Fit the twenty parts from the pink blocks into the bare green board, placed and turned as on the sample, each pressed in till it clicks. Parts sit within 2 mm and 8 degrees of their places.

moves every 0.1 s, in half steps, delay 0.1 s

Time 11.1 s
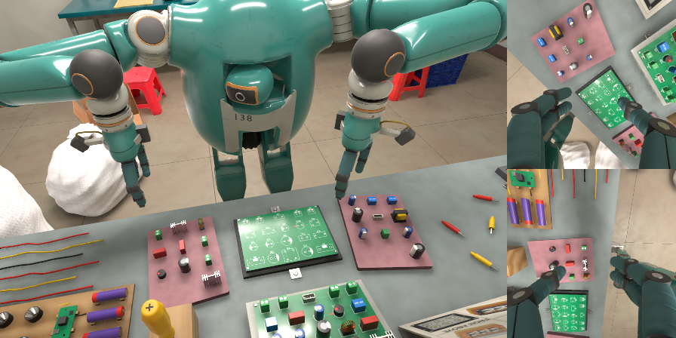C542 R441608358500600500471500596058t500456646i512531647m488531647e372565380 L547607358500600500461500408061t500544646i512467647m488467647e612545402

R542560499t500512500i500488500m500488500 L600568528500444500500t500489500i500513500m500513500
R530554500t500512500i500490500m500490500 L572558522500460498500t500488500i500511500m500511500
R516546499t500512500i500495500m500495500 L543546512500474498500t500487499i500506499m500506499
R506536498t500512500i500496500m500496500 L518532503500488500500t500487499i500504499m500504499
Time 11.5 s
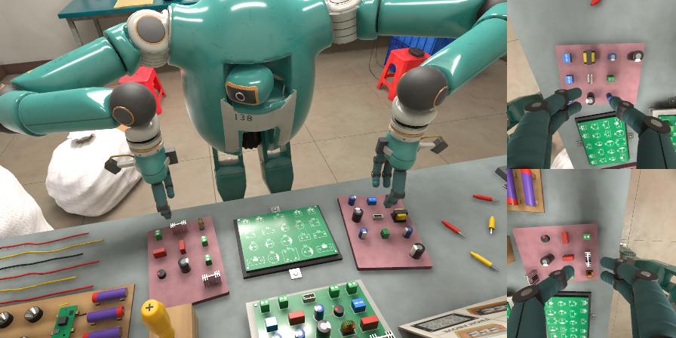C542 R450621358500600500471500596031t500470646i512518647m488518647e377574376 L566622364500600500498500400033t500531646i512481647m488481647e621549414

R502524500t500509500i500499500m500499500 L506522500t500497499i500503499m500503499
R500512500t500506498i500493498m500493498 L502512500t500491496i500510497m500510497
Rt500503500i500499500m500499500 Lt500495500i500500501m500500501
Rt500506498i500496499m500496499 Lt500498501i500498501m500498501
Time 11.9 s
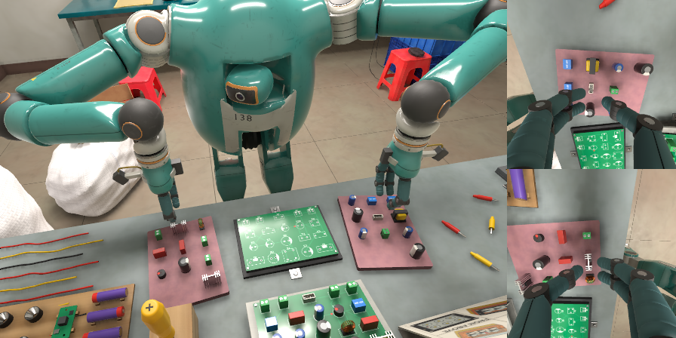C542 R450625357500600500471500596016t500481645i512514646m488514646e377576376 L568626364500600500501500400016t500520644i512487645m488487645e622550414

Rt500513496i500492497m500492497 Lt500499502
Rt500501500i500501500m500501500 L498500500t500497499i500503499m500503499
Rt500497502i500505501m500505501 L494500502t500498500i500499500m500499500
Ri500506502m500506502 L492500501500502500500
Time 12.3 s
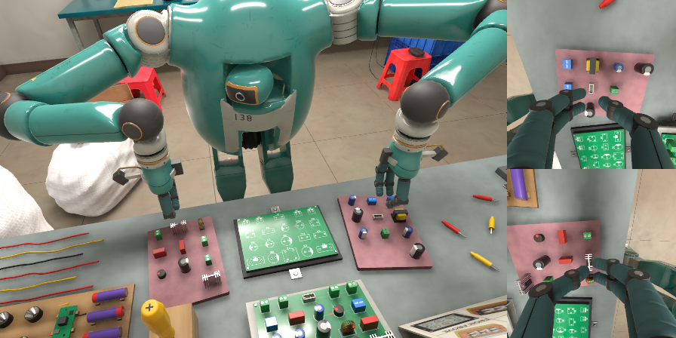C542 R450625357500600500471500596007t500487643i512511645m488511645e377576376 L568626364500600500501500400015t500518645i512486646m488486646e621550414

L494508502
L498520500
L500534500
L500542500
